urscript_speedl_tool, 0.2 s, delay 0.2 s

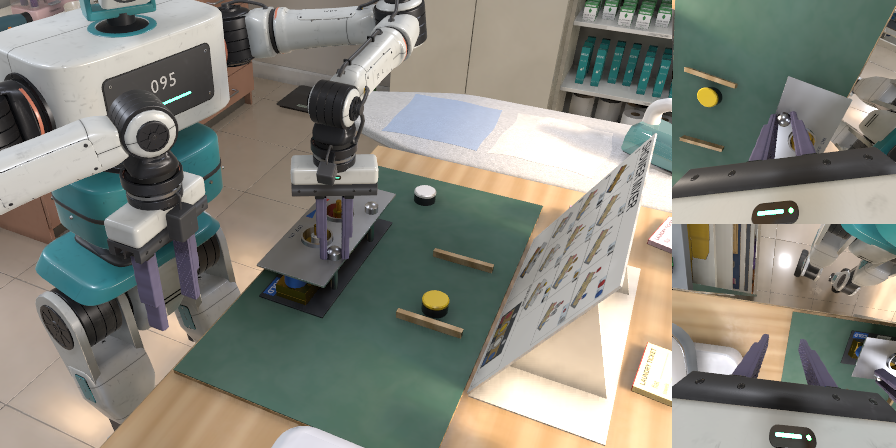R -209 589 658, 0 100 0, 44 0 90, 56. L -1 667 878, 0 100 0, -100 0 -3, 24. Base. Camera 762, 0 57 82, 100 0 0

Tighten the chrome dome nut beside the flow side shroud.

speedl(in_tool([0.000, 0.000, 0.000, 0.00, 0.00, 0.00]), a=5) # right
rq_move(143) # right
speedl(in_tool([0.000, 0.000, 0.000, 0.00, 0.00, 0.02]), a=5) # left
rq_move(178) # left
set_base([0.000, 0.000, 0.00])
